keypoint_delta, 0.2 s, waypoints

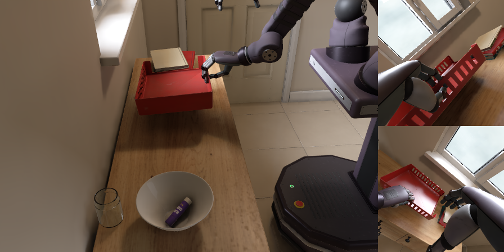R 168 337 1232, 0 100 0, -100 0 -4, 114, tips 15 -24 137, 21 109 141, 4 109 141, -13 110 136, -28 111 118. L 67 566 1109, -44 89 12, 81 46 -37, 0, tips 21 -55 131, 26 -70 144, 4 -57 144, -12 -52 137, -27 -54 121. Camera 694, -2 57 82, 100 3 0

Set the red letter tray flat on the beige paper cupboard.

R500500500 L499544518495498498496497498t494480487i499513497m501512494r501508496l500501500
